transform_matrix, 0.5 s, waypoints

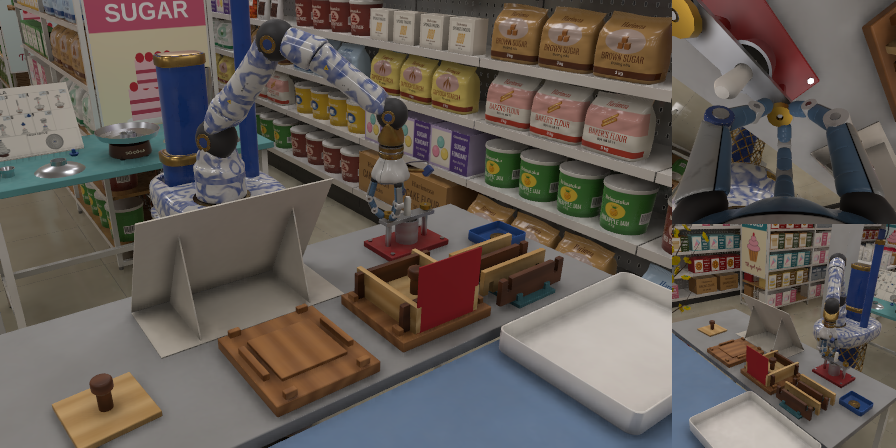R 476 266 108, -1 1 -100, 33 -94 -1, 22, tips 0 -23 146, 13 7 146, -17 10 145. Base. Camera 1561 -616 700, -76 51 -41, 56 83 -1
matrix: 0.943 0.334 -0.008 0.476 0.334 -0.943 0.011 0.266 -0.004 -0.013 -1.000 0.108; gripper: 0.022; thumb: 0.000 -0.023 0.146; index: 0.013 0.007 0.146; middle: -0.017 0.010 0.145
base: 0.000 0.000 0.000

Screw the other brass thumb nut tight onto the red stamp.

matrix: 0.761 -0.649 -0.007 0.472 -0.649 -0.761 0.007 0.265 -0.010 -0.001 -1.000 0.106; gripper: 0.008; thumb: 0.001 -0.017 0.144; index: 0.008 0.004 0.144; middle: -0.013 0.006 0.143
base: 0.000 -0.001 0.000
